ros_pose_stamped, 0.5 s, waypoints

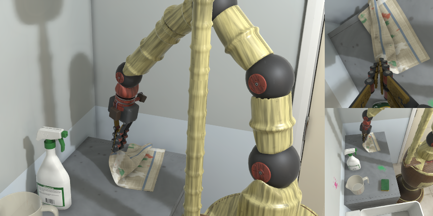R 275 538 111, 8 20 -98, -37 -91 -21, 1. Camera -1090 -57 960, 86 28 -43, 32 -95 2
pose: {position: {x: 0.2749, y: 0.5384, z: 0.1106}, orientation: {x: -0.976, y: 0.189, z: -0.021, w: 0.104}}
gripper: {position: 0.0014}

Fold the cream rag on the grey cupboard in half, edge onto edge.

pose: {position: {x: 0.2574, y: 0.4450, z: 0.1065}, orientation: {x: -0.975, y: 0.071, z: -0.013, w: 0.209}}
gripper: {position: 0.0000}
